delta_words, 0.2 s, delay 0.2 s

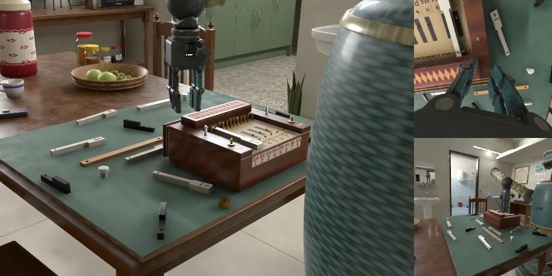R -41 331 1076, 1 100 0, -94 1 -34, 34. Base. Camera 508, 1 36 93, 100 -3 0

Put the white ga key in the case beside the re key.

R left 116 down 26 away 34 cw 26 tipleft 1 B500500500
